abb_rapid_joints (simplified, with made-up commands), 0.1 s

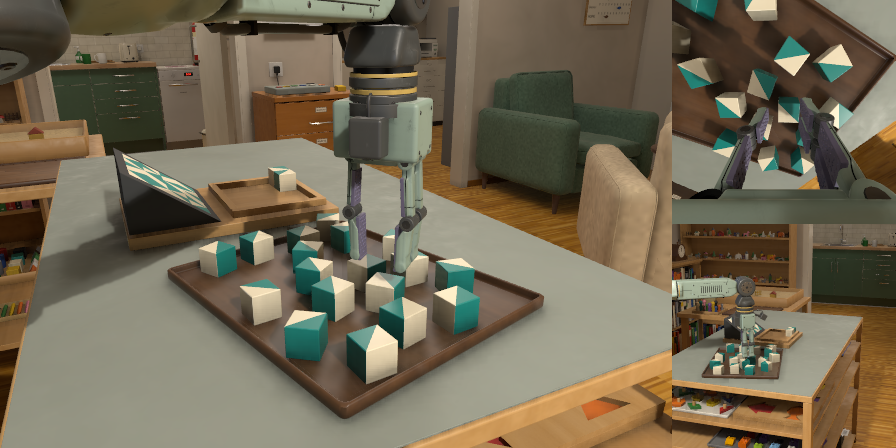R joints 63 107 -87 100 -72 90 -3, 722 -94 73, 0 0 -100, 64 -76 0, 40. Torso joints 578. Base. Camera 472 -538 272, 38 86 -33, 91 -41 -2
MoveAbsJ [62.5,107.5,-86.7,99.6,-72.2,89.9,-2.5], v10, fine, tool0;
g_MoveTo 39.6;
Set_torso [578.1];
Set_base [0.0,0.0,0.0];

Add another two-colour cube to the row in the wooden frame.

MoveAbsJ [63.1,107.4,-87.3,99.3,-72.4,89.9,-2.2], v80, fine, tool0;
Set_base [-0.1,-0.1,0.0];
